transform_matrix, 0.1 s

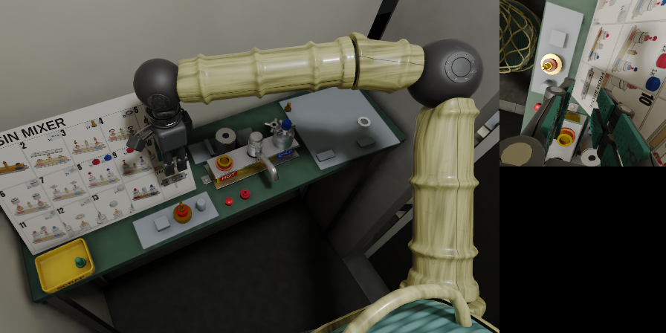R 611 138 150, 0 1 -100, 98 20 0, 32. Base. Camera 147 155 832, 50 -22 -84, -29 -95 8
matrix: -0.197 0.980 0.000 0.611 0.980 0.197 0.010 0.138 0.010 0.002 -1.000 0.150; gripper: 0.032
base: 0.000 0.000 0.000

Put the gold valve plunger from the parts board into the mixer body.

matrix: -0.198 0.980 0.001 0.635 0.980 0.198 0.004 0.091 0.003 0.002 -1.000 0.149
